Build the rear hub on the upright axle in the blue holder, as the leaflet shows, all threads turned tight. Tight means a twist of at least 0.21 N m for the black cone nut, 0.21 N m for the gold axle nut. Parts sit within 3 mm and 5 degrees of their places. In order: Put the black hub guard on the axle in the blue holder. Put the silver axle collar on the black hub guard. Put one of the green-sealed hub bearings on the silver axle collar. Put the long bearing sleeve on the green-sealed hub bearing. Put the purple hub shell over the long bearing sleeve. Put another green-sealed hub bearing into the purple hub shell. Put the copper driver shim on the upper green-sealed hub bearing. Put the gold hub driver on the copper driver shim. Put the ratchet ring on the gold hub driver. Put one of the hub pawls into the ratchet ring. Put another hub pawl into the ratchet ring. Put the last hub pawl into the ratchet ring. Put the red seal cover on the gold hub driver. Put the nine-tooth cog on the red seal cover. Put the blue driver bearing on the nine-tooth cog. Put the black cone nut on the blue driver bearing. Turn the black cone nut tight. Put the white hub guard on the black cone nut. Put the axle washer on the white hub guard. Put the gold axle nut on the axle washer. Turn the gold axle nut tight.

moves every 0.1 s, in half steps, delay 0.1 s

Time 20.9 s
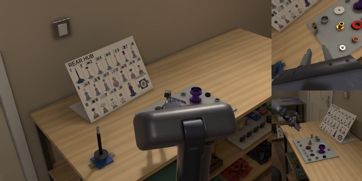C532 R521710522483576562596500526038e530624413

R585504573502520498500
R585504573502520500500
R585504571500520500500
R583506569500520498500
R583506571500522498500
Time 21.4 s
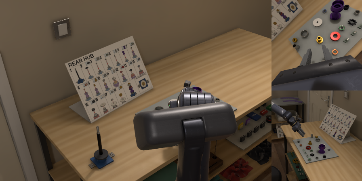C532 R543711542495576564600499509038e534628430

R583504571500522500500
R583504569500520500500
R583504569502520500500
R583504569502520500500
R583502569500520498500
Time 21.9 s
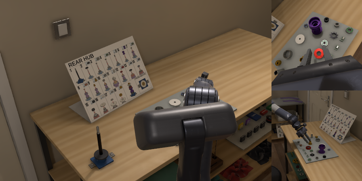C532 R566712561507577564599500489038e542637448

R581504569500520498500
R581504569502520500500
R580506566502520500500
R574510560500518498500
R554522544500514498500
